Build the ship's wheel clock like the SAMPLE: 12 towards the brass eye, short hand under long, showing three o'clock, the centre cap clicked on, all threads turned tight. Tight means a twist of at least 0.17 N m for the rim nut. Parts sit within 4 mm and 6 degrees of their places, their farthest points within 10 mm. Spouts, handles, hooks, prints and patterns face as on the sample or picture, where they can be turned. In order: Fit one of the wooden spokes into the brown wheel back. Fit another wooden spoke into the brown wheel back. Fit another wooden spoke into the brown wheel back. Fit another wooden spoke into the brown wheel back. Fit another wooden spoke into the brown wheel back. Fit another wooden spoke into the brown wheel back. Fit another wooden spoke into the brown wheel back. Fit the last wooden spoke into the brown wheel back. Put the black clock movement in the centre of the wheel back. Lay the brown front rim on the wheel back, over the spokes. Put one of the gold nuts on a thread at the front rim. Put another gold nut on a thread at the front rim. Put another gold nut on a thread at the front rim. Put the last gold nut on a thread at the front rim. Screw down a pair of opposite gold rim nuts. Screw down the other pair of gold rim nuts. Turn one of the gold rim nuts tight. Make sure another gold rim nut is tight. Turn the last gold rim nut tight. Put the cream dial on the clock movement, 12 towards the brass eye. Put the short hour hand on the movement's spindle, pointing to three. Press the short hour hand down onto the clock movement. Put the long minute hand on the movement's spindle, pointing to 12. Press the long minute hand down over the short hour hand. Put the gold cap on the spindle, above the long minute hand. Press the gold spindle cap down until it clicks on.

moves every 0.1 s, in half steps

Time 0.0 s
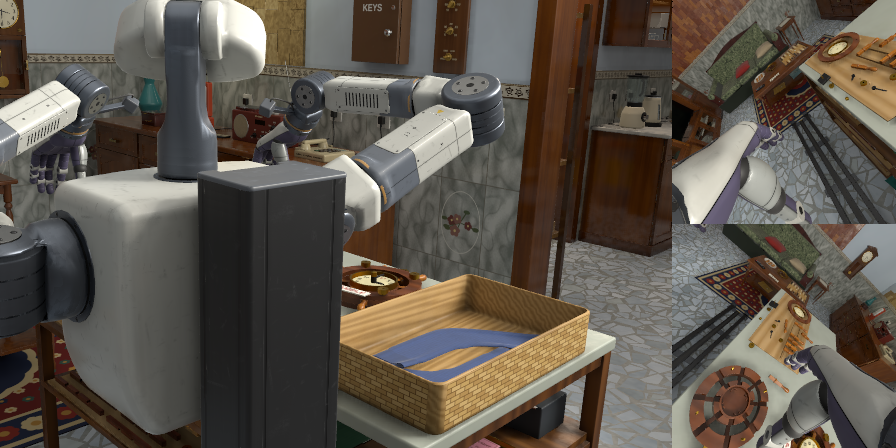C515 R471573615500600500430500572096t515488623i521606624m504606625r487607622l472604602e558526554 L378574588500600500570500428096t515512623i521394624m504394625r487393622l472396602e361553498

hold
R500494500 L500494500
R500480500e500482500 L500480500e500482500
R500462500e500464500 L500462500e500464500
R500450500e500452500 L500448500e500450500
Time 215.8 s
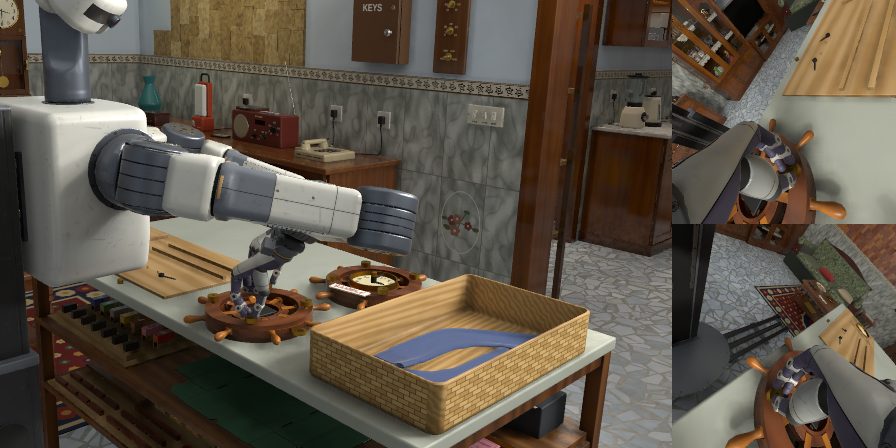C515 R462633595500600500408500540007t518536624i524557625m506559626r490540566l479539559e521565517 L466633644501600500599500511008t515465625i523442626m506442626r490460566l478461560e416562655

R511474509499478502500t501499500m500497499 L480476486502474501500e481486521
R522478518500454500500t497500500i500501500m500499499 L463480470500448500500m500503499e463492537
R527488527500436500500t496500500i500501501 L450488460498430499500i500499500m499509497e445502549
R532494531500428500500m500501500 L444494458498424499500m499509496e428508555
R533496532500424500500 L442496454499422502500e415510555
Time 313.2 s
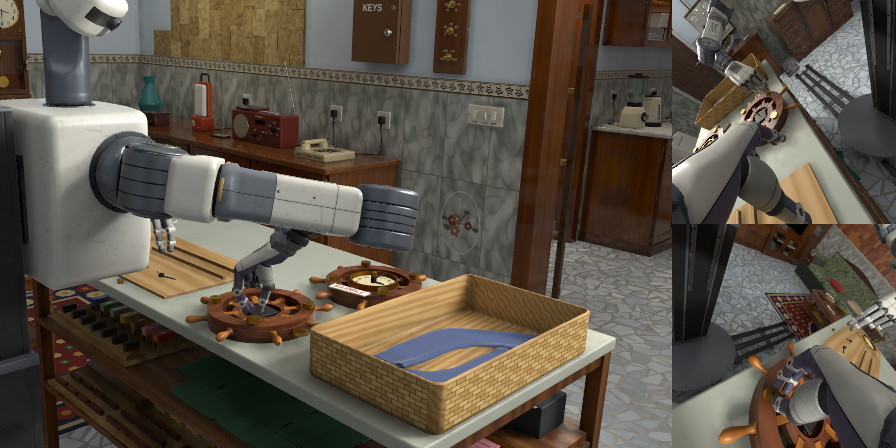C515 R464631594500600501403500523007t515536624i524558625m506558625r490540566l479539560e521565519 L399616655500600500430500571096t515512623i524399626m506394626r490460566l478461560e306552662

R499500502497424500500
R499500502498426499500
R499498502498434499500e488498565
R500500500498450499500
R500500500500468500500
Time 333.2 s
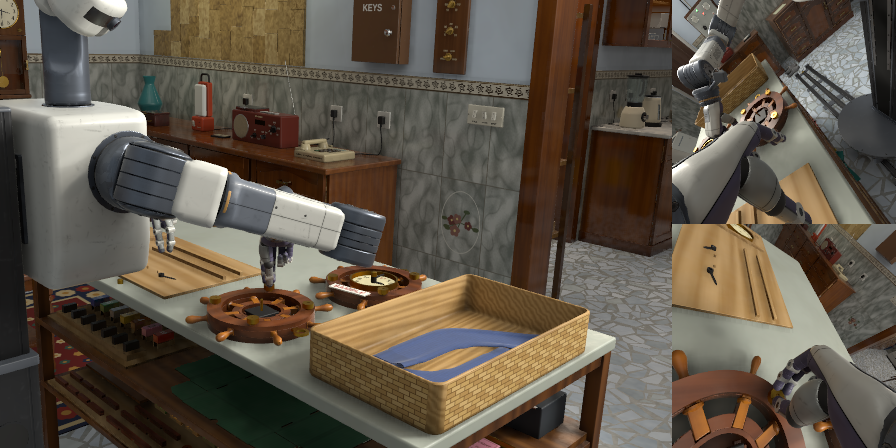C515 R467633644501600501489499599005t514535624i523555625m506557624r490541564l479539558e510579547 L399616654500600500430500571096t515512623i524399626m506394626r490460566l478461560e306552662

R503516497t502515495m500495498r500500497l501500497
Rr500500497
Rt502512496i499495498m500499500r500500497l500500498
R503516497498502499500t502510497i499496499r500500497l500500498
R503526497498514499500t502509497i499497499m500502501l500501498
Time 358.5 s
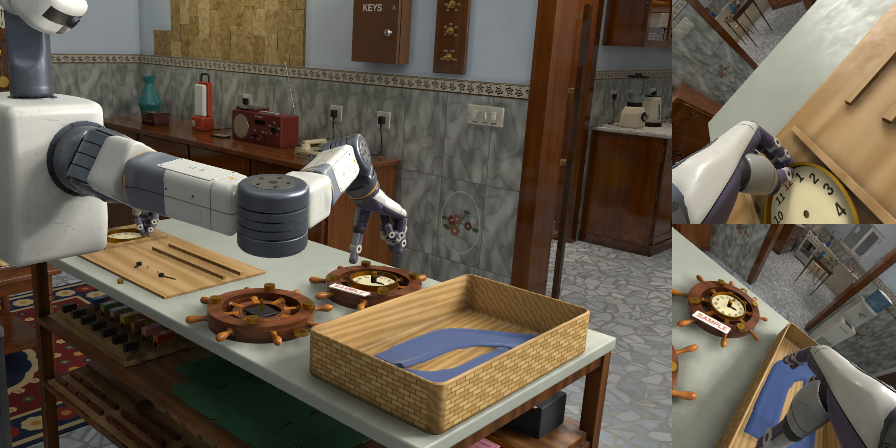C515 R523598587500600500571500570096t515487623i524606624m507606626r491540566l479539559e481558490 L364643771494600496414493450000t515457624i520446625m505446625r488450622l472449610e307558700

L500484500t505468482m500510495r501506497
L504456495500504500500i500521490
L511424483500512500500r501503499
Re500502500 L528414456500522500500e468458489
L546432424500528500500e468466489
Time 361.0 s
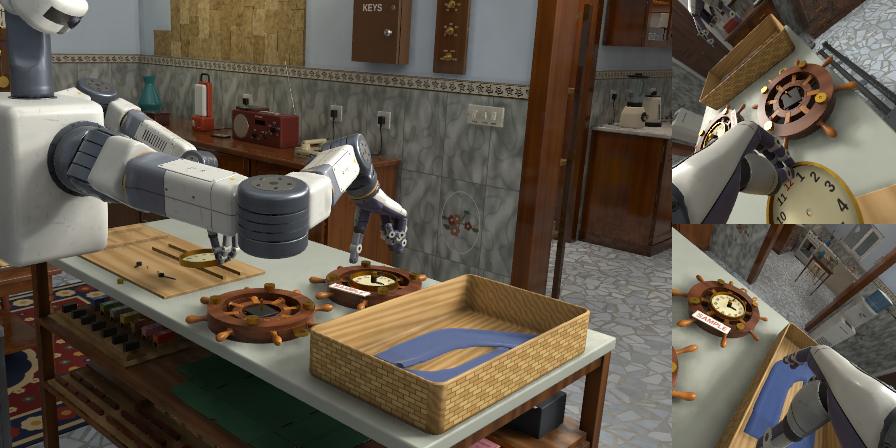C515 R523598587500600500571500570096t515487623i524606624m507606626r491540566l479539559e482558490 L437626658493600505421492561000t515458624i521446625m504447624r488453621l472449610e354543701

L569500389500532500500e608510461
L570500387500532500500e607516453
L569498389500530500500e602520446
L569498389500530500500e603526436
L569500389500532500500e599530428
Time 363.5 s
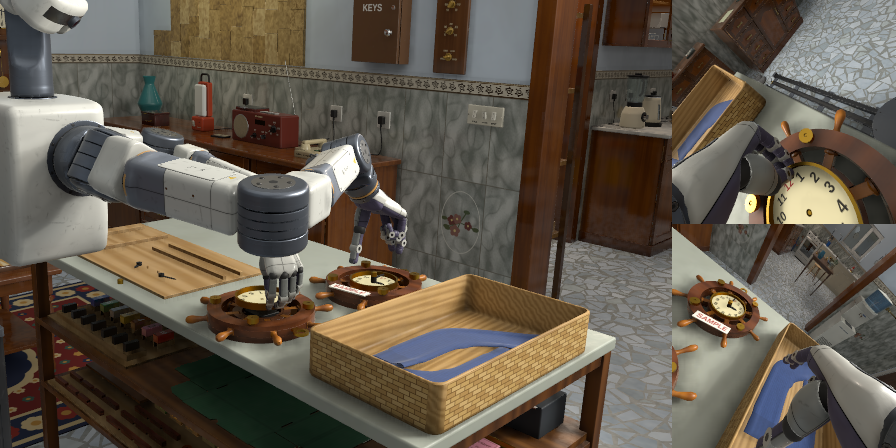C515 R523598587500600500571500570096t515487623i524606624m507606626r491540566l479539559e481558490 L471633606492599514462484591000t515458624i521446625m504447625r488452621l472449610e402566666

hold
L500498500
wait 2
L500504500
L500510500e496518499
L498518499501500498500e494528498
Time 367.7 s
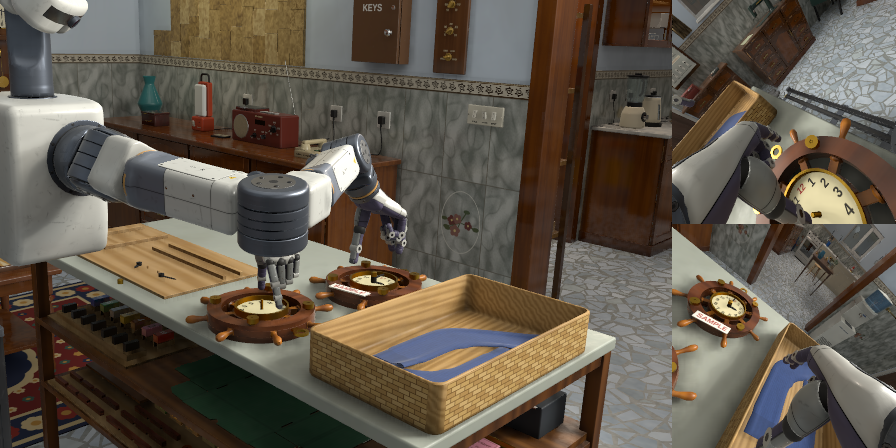C515 R523598587500600500571500570096t515487623i524606624m507606626r491540566l479539559e481558490 L471628606500600500461500592072t515512623i516394623m506456575r490461567l479461561e395578671

L481500521500494500500r500499499
L458502546500486500500
L438502568500480500500e428496573
L421502588500476500500e405492586
L415500593500476500500e393492581
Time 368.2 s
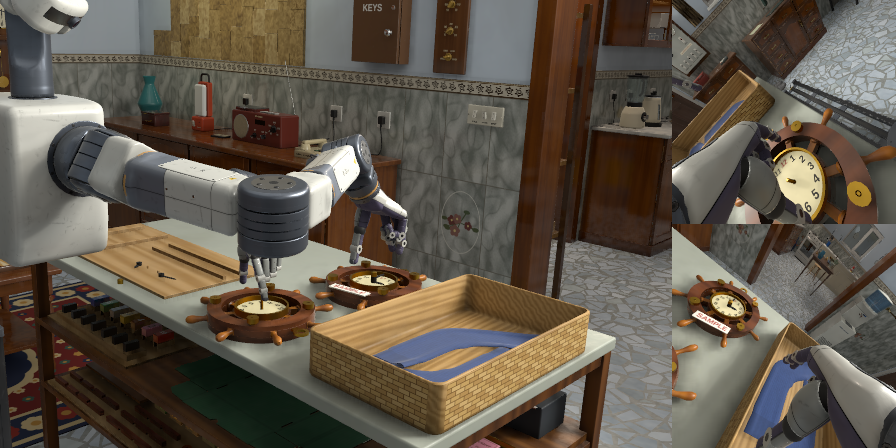C515 R523598587500600500571500570096t515487623i524606624m507606626r491540566l479539559e481558490 L459628618501600500449500586072t515512623i516394623m506456575r490460566l479461560e381577684

L412500593499474502500e383494572
L411500595499474502500t499494502i499506502e377492563
L413500595500474500500t500484501i500519497e376490552
L412502596500472500500t500484498e372486544
L412502596502472501500t500489496i500513490
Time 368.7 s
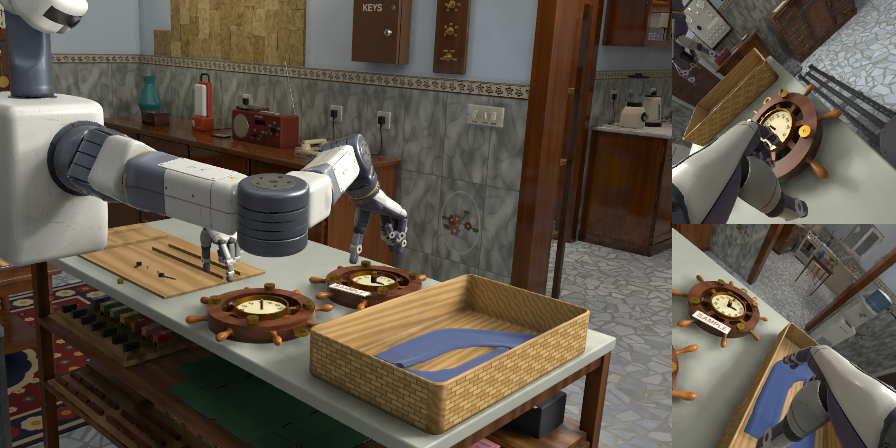C515 R523598587500600500571500570096t515487623i524606624m507606626r491540566l479539559e481558490 L437628642501600500431501572049t515498624i516412622m506456575r490460566l479461560e350575699

L413502595500474503500t500492491i501512485
L415500593499474502500t501490485i501511488
L415502593499474502500t501489487i501510494
L412500596500474500500t501489492
L411502595502474501500t501490497i501505500e379464485
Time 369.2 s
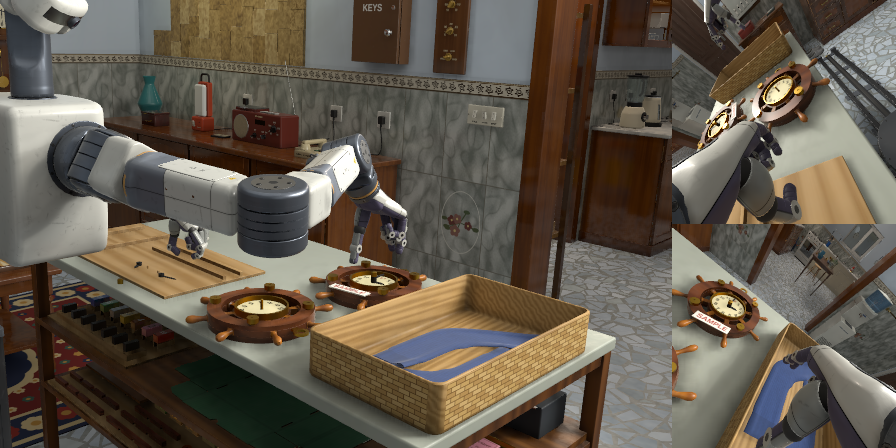C515 R523598587500600500571500570096t515487623i524606624m507606626r491540566l479539559e481558490 L415628665501600500416501554025t516482607i517428608m506456575r490460566l479461560e317570701

L413502595500474500500t500496499i500505500
L413502595500474500500i500504500
L412502596499472502500t500501500i500502500
L413500595502474501500t500497500
L415508593502474501500t501496500
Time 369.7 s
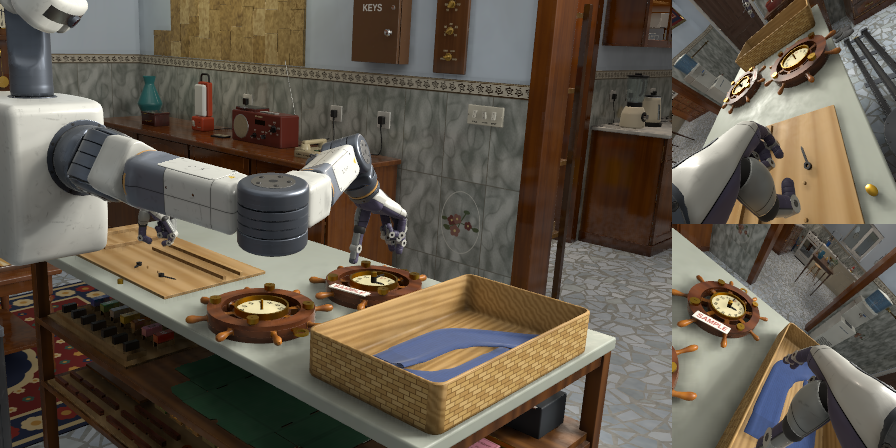C515 R523598587500600500571500570096t515487623i524606624m507606626r491540566l479539559e481557490 L392629688501600500406501534017t517477607i517433608m506456575r490460566l479461560e291561692

L416516591500474500500t500498499i500503499m500500499r500500499l500500499
L435536571499476502500t500499500i500501500m500500499
L459556544500480500500t500498499i500502499
L482558519502488501500t500499500i500499500m500500501
L494540508502494501500r500500501
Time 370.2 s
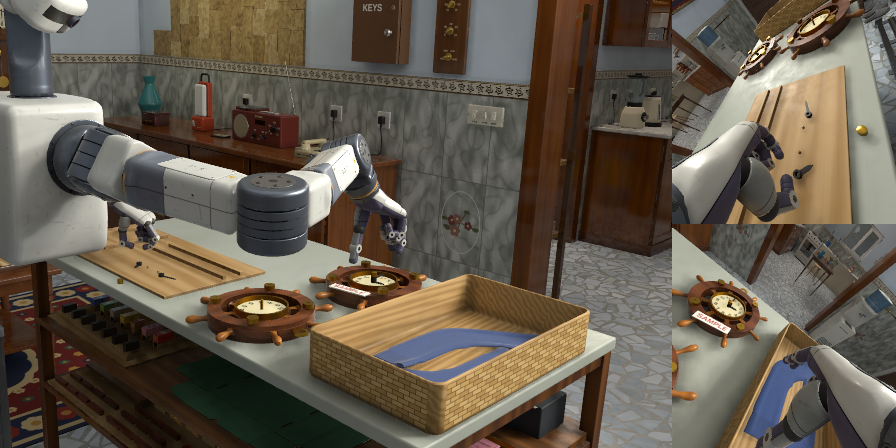C515 R523598587500600500571500570096t515487623i524606624m507606626r491540566l479539559e481557490 L378638703501600500401501516013t517473606i517435607m506456574r490460566l478461559e282558687

L500520503
hold
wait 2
L501500498
hold
L501512498498498499500
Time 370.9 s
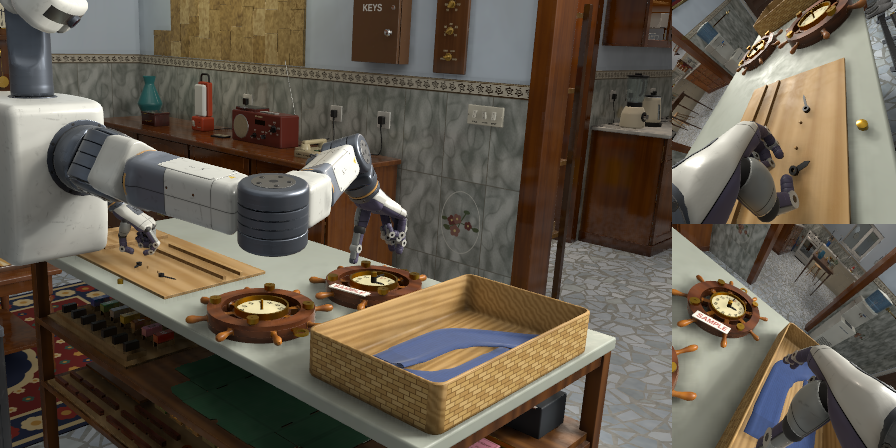C515 R523598587500600500571500570096t515487623i524606624m507606626r491540566l479539559e481557490 L378641703500600500401500515013t517473606i517434607m506456575r490460566l478461559e283559688

L503526500t500497500i500503500
L503536500t500495500i500505500
L502536501
L499524502i501505500
Lt501498500i501505500
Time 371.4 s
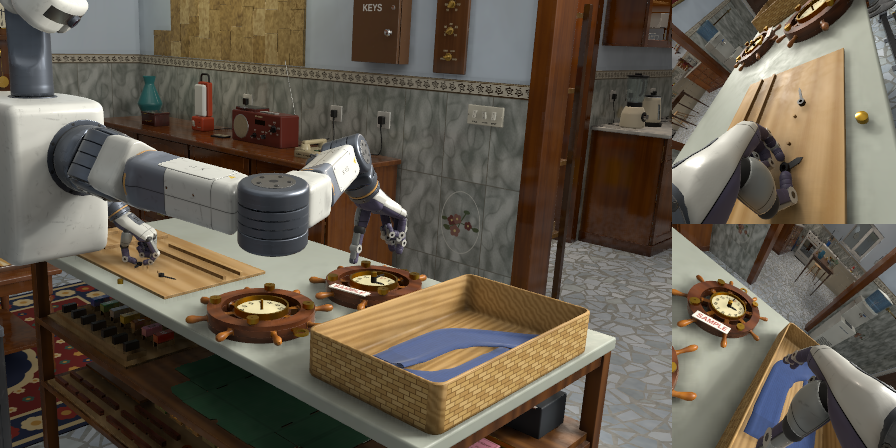C515 R523598587500600500571500570096t515487623i524606624m507606626r491540566l479539559e481557490 L378648703501600500401501514006t517468606i518439608m506456575r490460566l478461559e285562689

L500502500500498500500i501505500
Li499500500
Lt500500499i500501499m500500499r500499499
Lt500497498i500503498m500500497r500500497l501500497
Li501504498
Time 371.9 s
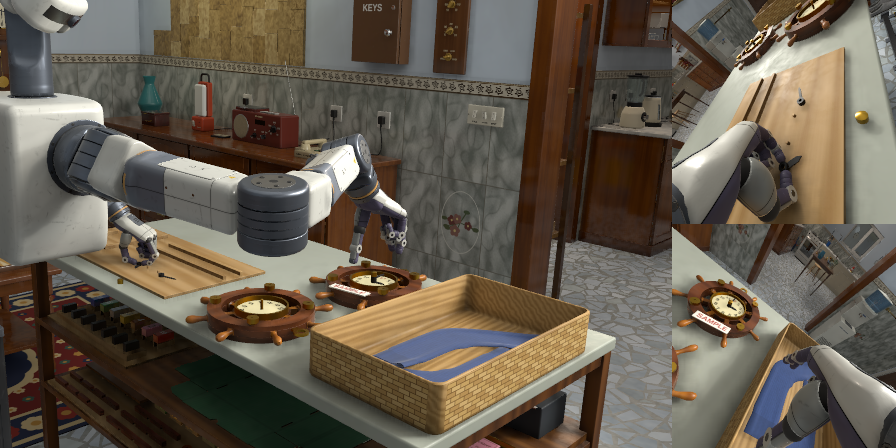C515 R523598587500600500571500570096t515487623i524606624m507606626r491540566l479539559e481557490 L378648703501600499401501513004t518467606i518441607m506456573r490460565l479461558e285562689

L500496500t500496499i501505499m500500497r500500497
L500488500m500500497r500500497l501499497
L501474498500502500500t500496499i501505498m500500497r500500497
L504456495500504500500i501505497m500500497r500500497l500500498
L517442483500510500500m500500497r500500497l500500498
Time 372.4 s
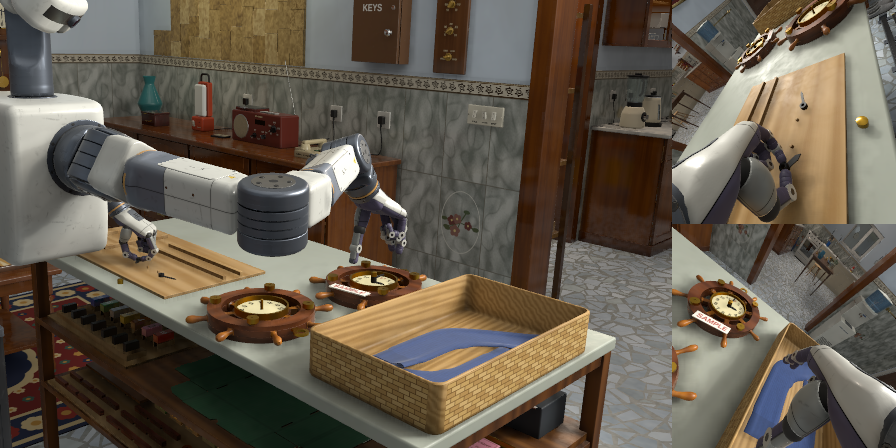C515 R523598587500600500571500570096t515487623i524606624m507606626r491540566l479539559e481557490 L378643703501600499401501515003t518466606i519442608m506456568r490460560l479460554e284561688

L545436457500514500500
L572446430500520500500m500500497r500499498l500499498e540508524
L590468411500522500500e565522534
L597488406500524500500e584530539
L599498400500524500500m500499498r499499499l500499499
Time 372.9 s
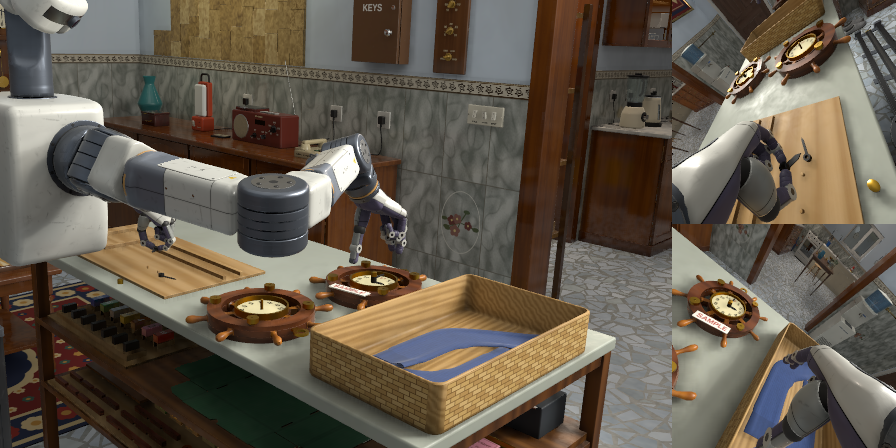C515 R523598587500600500571500570096t515487623i524606624m507606626r491540566l479539559e481558490 L396633686500600500405501531003t518466606i519442608m506456565r491459558l479459552e295564694

L599498403500522500500
L600498398500522500500
L599498403500522500500t500496498r500499499e625532521
L600498401500522500500
L599498403500522500500
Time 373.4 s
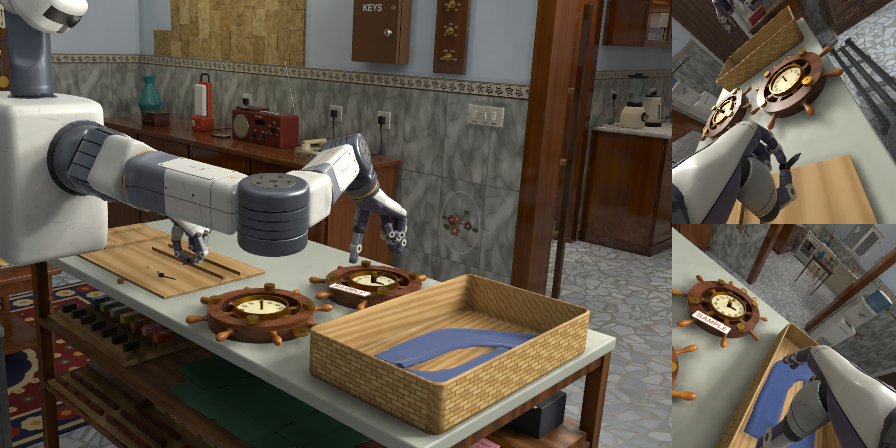C515 R523598587500600500571500570096t515487623i524606624m507606626r491540566l479539559e482557490 L421632662500600500413500549003t518466606i519442608m506455563r490458556l478459551e324572701

L598498401498522499500
L598496401500524497500e637520480
L598498401501522498500e638514470
L599498400501522498500e636512458
L600498401500522500500e631510446
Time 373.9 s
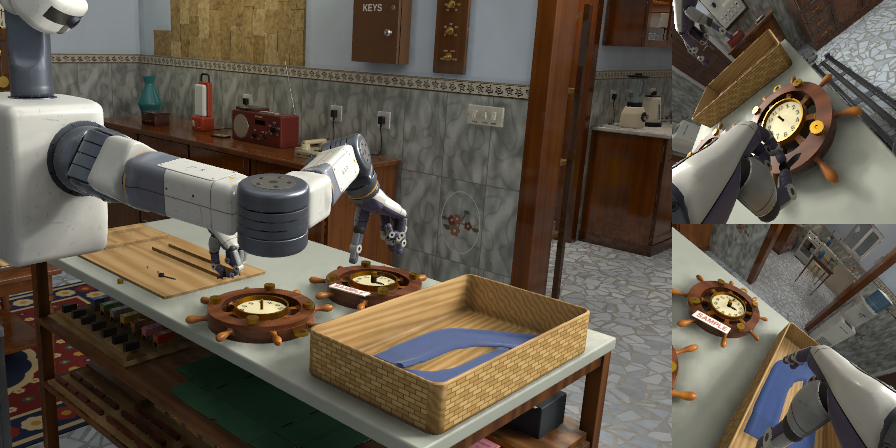C515 R523598587500600500571500570096t515487623i524606624m507606626r491540566l479539559e482558490 L446632638500600500424500565003t518466606i519442608m506455563r490458556l478459551e359578696

L595498404498522499500e621508439
L586498413500520500500
L567502433501516498500
L540508460
L515514484500504497500
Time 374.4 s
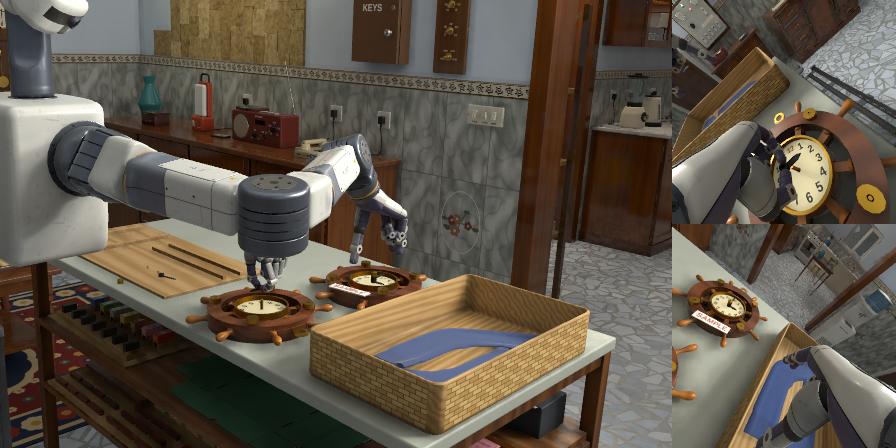C515 R523598587500600500571500570096t515487623i524606624m507606626r491540566l479539559e482558490 L466632619500600500435499576003t518466606i519442608m506455563r490458556l478459551e383579682

L501510498
hold
hold
hold
L501502498500504500500
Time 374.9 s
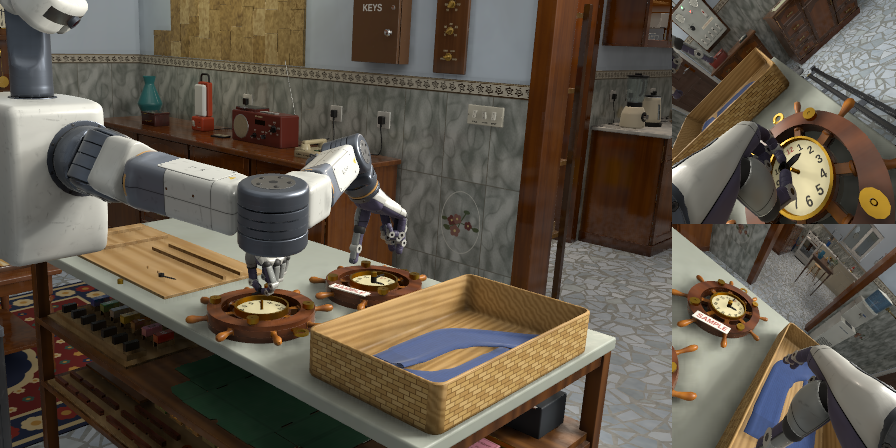C515 R523598587500600500571500570096t515487623i524606624m507606626r491540566l479539559e481558490 L466633619501600500435500576003t518466606i519442608m506455563r490458556l478459551e383580682

L503504500500508500500
L504506498500516500500
L504510498500522500500
L503512497500520500500
L501512498500512500500
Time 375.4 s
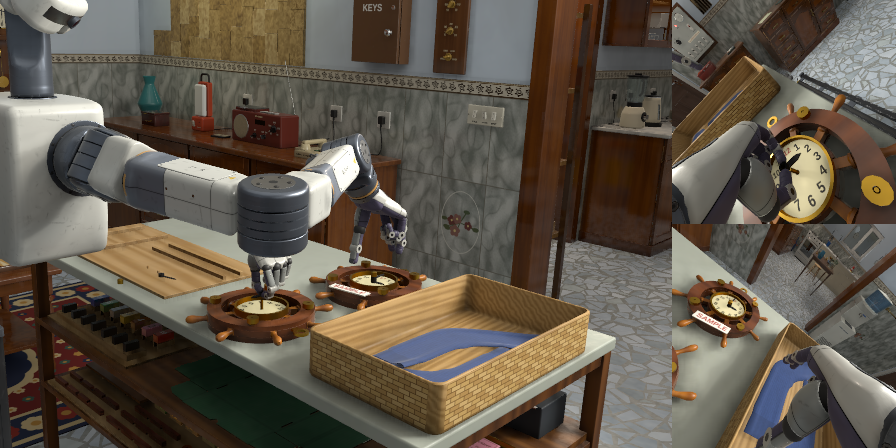C515 R523598587500600500571500570096t515487623i524606624m507606626r491540566l479539559e481558490 L467635619501600500446500584003t518466606i519442608m506455563r490458556l478459551e384582680

L499510502
L497508500500502500500
L500508500
L500508500
L500506500
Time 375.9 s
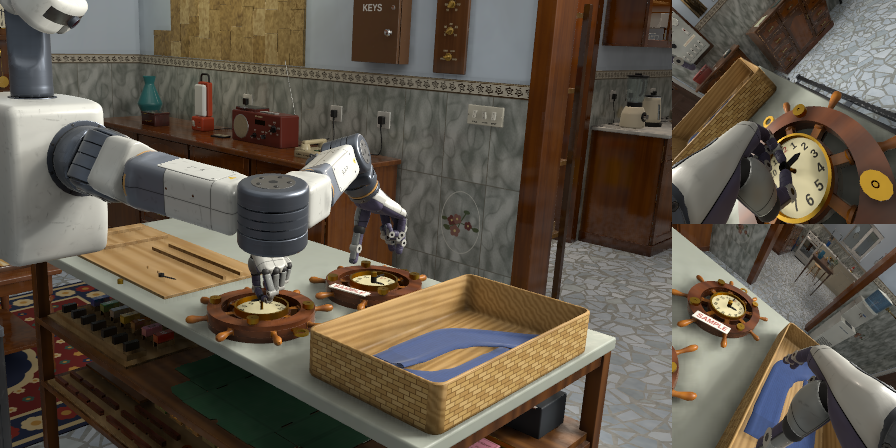C515 R523598587500600500571500570096t515487623i524606624m507606626r491540566l479539559e481558490 L467637619501600500448500585003t518466606i519442608m506455563r490458556l478459551e385583679

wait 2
Lt500497499r500499500
Lt500499500i500502500
Lt500501500i500499500r500501500
Lt500504500i500497500r500501500
Lt500505500i500496500
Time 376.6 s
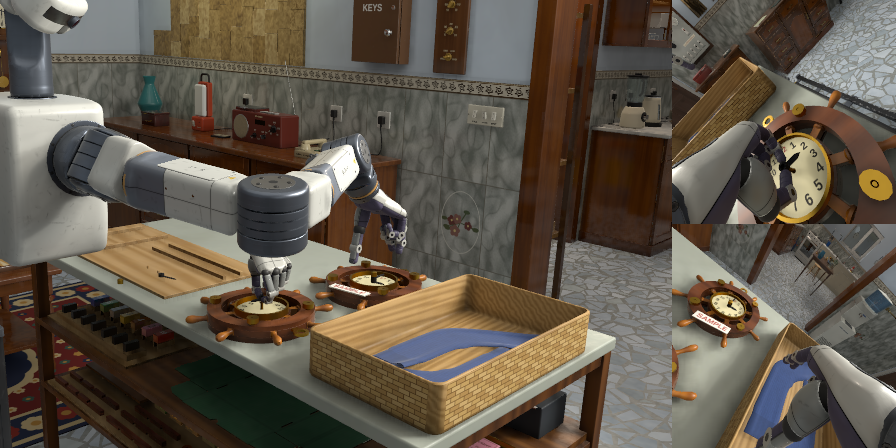C515 R523598587500600500571500570096t515487623i524606624m507606626r491540566l479539559e481558490 L466638619501600500448500585005t518468606i519441608m506455563r490458556l478459551e384583679

Li500497500
Lt500501500i499497500m500501504r500501502l500501502
Lt500499500m500500506r500501506l500502505
L500498500m500500506l500501504
L500490500m500500506
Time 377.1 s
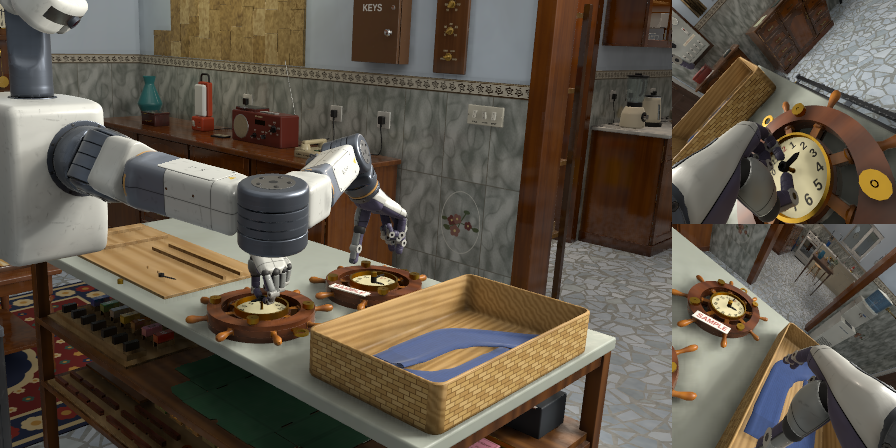C515 R523598587500600500571500570096t515487623i524606624m507606626r491540566l479539559e481558490 L466638619501600500448500585010t518470606i518436608m506456569r490459561l478460555e384583679

L500482500499500502500t500495500i501505500m500501506r500500505l501501505
L500484500
Li501505500
Lt500498500i500504500
hold
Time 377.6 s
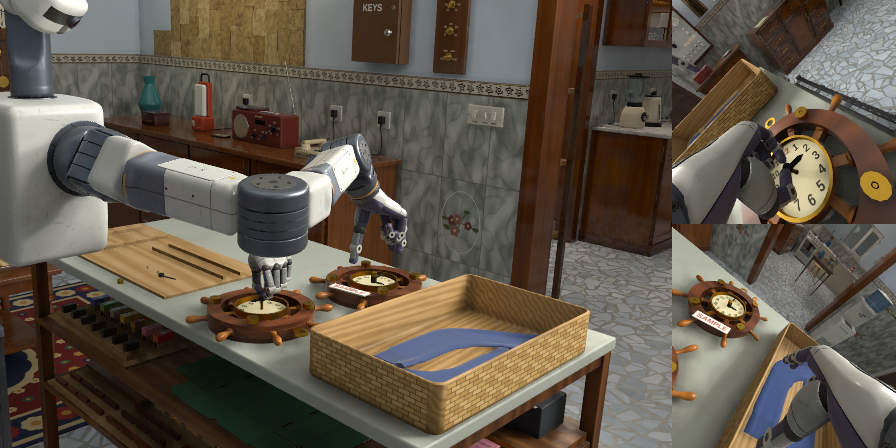C515 R523598587500600500571500570096t515487623i524606624m507606626r491540566l479539559e481558490 L466635619500600500448500585001t518465606i519442608m506457574r490460566l479461560e385582679

Lt500498500
Lt500497500
Lt500500499i500503498m500500499r500500499l500500499
Lt500499500i500500499m499500500r500501500l500499500
L500506500t500499499i500502499m500500499r500500499l500500499
L500512500t501495498i501504498m500500497r500500497l500500498
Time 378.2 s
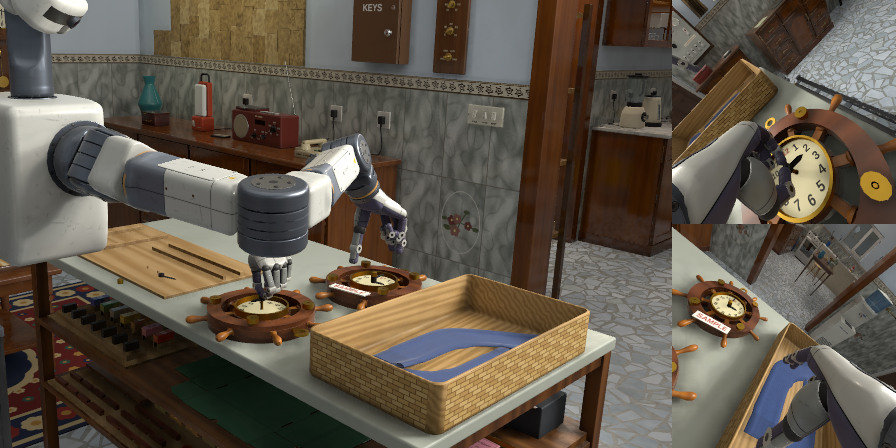C515 R523598587500600500571500570096t515487623i524606624m507606626r491540566l479539559e481558490 L466635619500600500448500585000t518463606i519445607m506457574r490460566l479461559e385582679

L500516500t500501501i500499501m500500501r499500500l500500501
L500520500t499501502r500500501l500500501
L500522500i499496503
L500522500t499502502i499497502
L499526502t500503503i499497502e500504497
